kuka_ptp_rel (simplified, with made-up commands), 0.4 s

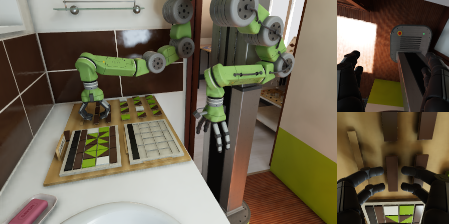R joints -6 -8 67 43 135 127 -28, 523 -154 28, 0 0 -100, -98 19 0, 30, tips 18 -23 131, 18 23 130, -18 23 131, -18 -24 130. L joints 3 -63 10 147 142 116 -131, 126 200 6, 0 0 -100, 0 -100 0, 126, tips 18 74 147, 18 -74 147, -18 -74 147, -18 74 147. Torso joints 727. Base. Camera 582 801 456, -37 -83 -41, -91 41 -2

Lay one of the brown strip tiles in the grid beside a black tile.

R: PTP_REL {A1 0.02, A2 0.44, A3 -1.07, A4 -0.15, A5 0.75, A6 -1.22, A7 -0.28}
R: GRIP(13.7)
R: SET_thumb({thumb_x 0.0, thumb_y 5.9, thumb_z 0.0})
R: SET_index({index_x 0.0, index_y -10.0, index_z 0.1})
R: SET_middle({middle_x 0.0, middle_y -11.5, middle_z 0.1})
R: SET_ring({ring_x 0.0, ring_y 10.4, ring_z 0.1})
L: PTP_REL {A1 0.05, A2 0.01, A3 0.01, A4 -0.02, A5 -0.01, A6 0.02, A7 -0.06}
